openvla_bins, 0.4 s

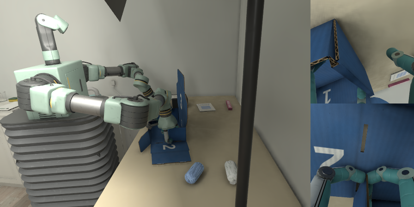R 80 192 960, 21 93 31, 36 -37 86, 4, tips 0 -2 127, 6 11 126, -7 13 126. L 43 58 1190, 52 75 40, -21 -34 92, 96, tips 0 56 147, 48 -26 146, -49 -30 146. Base. Camera 1273, -9 -94 -32

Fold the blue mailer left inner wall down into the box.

128 128 128 128 128 128 0 128 128 128 128 128 128 128 128 128 128 128 128 128 128 129 146 128 128 128 127 126 128 129 130 128 128 128 128
